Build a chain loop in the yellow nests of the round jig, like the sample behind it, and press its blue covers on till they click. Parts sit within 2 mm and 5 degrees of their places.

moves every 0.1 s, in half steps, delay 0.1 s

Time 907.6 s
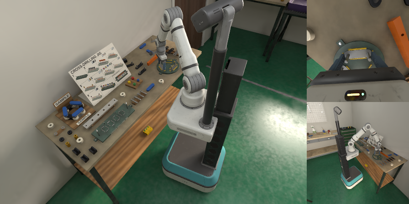C548 R495777595499600499461500592082e517645544

R500468500
R498438499500502500510
R486430497500512500500
R470446494500524500500
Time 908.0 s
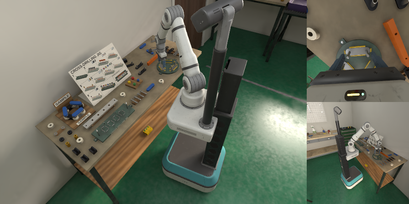C548 R494768595499600499464500593088e518640538

R456472494500534500500
R451492491500538500500
R451502491498540499500
R450502493500540500500
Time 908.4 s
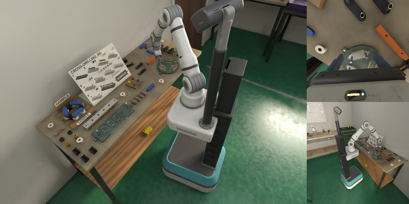C548 R484764594500600499489501599092e514639536

R450502493500538500500
R451502491500538500500
R450504493499540502500
R449504491499540502500
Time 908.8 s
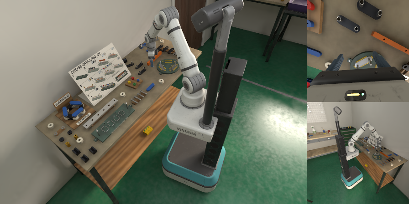C548 R474765592500600499517501598092e509641535

R451502491500540500500
R451502491500538500500
R450502493500538500500
R448502492500538500500
